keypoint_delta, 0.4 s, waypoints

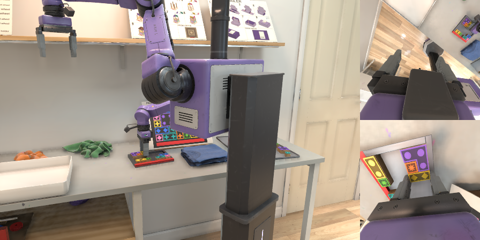R -191 495 1326, 0 100 0, -40 0 91, 50. L -429 -13 948, 0 100 0, 72 0 69, 94. Base. Camera 526, 0 23 97, 100 0 0

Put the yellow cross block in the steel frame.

R500500500505499487493499514 L500500500 B500500500
